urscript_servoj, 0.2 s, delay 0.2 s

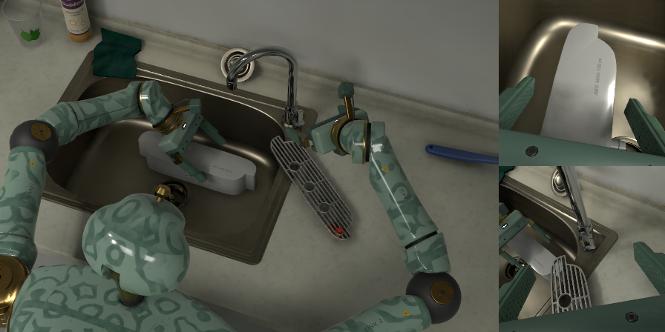R joints 110 48 -72 94 -107 66 -19, 696 -154 290, 53 58 -62, 73 -68 0, 110. L joints 112 23 -119 58 -39 63 -104, 684 80 66, -2 -71 -71, -100 2 1, 101. Torso joints 126. Camera -300 -365 1614, 53 19 -83, 33 -94 0
servoj([1.9230, 0.8303, -1.2496, 1.6454, -1.8596, 1.1557, -0.3242]) # right
rq_move(0) # right
servoj([1.9599, 0.4011, -2.0798, 1.0039, -0.6878, 1.1080, -1.8083]) # left
rq_move(21) # left
set_torso([0.126])

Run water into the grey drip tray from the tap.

servoj([1.9022, 0.3686, -2.0665, 0.9660, -0.6859, 1.0714, -1.8102]) # left
rq_move(114) # left
